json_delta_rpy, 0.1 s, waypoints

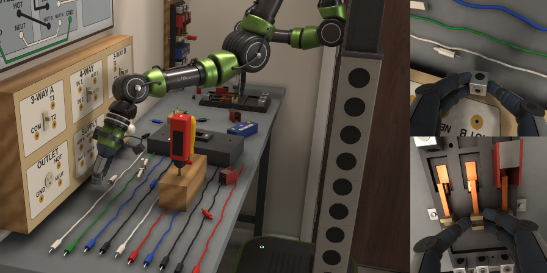R 307 -201 895, 1 -1 -100, -1 -100 1, 16, tips 0 -19 145, 12 15 147, -12 15 147. L 501 635 904, 37 -9 -92, -15 98 -15, 20, tips 0 19 145, 12 -18 146, -12 -18 147. Base. Camera -35 1703 1492, 22 -90 -38, -97 -25 4

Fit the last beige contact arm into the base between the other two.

{"right": {"position": {"x": 0.1, "y": -0.1, "z": 0.1}, "grip": 0.15, "thumb": {"thumb_x": 0.0, "thumb_y": -0.6, "thumb_z": -0.2}, "index": {"index_x": 0.0, "index_y": 0.8, "index_z": -0.2}, "middle": {"middle_x": 0.0, "middle_y": 2.2, "middle_z": -0.1}}, "left": {"position": {"x": -0.2, "y": -0.7, "z": 0.0}, "rotation": {"roll": -0.5, "pitch": 0.4, "yaw": -0.1}, "grip": 0.04, "thumb": {"thumb_x": 0.0, "thumb_y": -7.8, "thumb_z": -2.3}, "index": {"index_x": 0.0, "index_y": 6.8, "index_z": -2.0}, "middle": {"middle_x": 0.0, "middle_y": 6.5, "middle_z": -1.9}}, "base": {"forward": -0.5, "left": -0.2, "turn_left": 0.0}}
